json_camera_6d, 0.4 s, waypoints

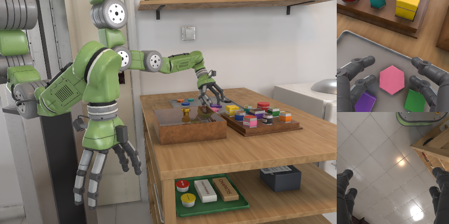R -124 153 583, 4 96 27, 49 -25 83, 126, tips 18 -74 147, 18 74 147, -18 74 147, -18 -74 147. L 230 -48 1342, 35 90 -26, -84 18 -51, 59, tips 18 38 147, 18 -38 147, -18 -37 147, -18 38 147. Base. Camera 1226, -4 -96 -27
{"right": {"position": [-0.124, 0.153, 0.583], "rotation": [-0.870, -0.095, 0.483, 0.491, -0.251, 0.834], "gripper": 0.126, "thumb": [0.018, -0.074, 0.147], "index": [0.018, 0.074, 0.147], "middle": [-0.018, 0.074, 0.147], "ring": [-0.018, -0.074, 0.147]}, "left": {"position": [0.230, -0.048, 1.342], "rotation": [0.411, -0.392, -0.823, -0.844, 0.179, -0.506], "gripper": 0.059, "thumb": [0.018, 0.038, 0.147], "index": [0.018, -0.038, 0.147], "middle": [-0.018, -0.037, 0.147], "ring": [-0.018, 0.038, 0.147]}, "base": [0.000, 0.000, 0.000]}

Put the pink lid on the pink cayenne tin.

{"right": {"position": [-0.124, 0.154, 0.583], "rotation": [-0.870, -0.096, 0.483, 0.491, -0.250, 0.835], "gripper": 0.126, "thumb": [0.018, -0.074, 0.147], "index": [0.018, 0.074, 0.147], "middle": [-0.018, 0.074, 0.147], "ring": [-0.018, -0.074, 0.147]}, "left": {"position": [0.232, -0.023, 1.349], "rotation": [0.423, -0.390, -0.818, -0.835, 0.182, -0.519], "gripper": 0.060, "thumb": [0.018, 0.038, 0.147], "index": [0.018, -0.038, 0.147], "middle": [-0.018, -0.038, 0.147], "ring": [-0.018, 0.038, 0.147]}, "base": [0.000, 0.000, 0.000]}
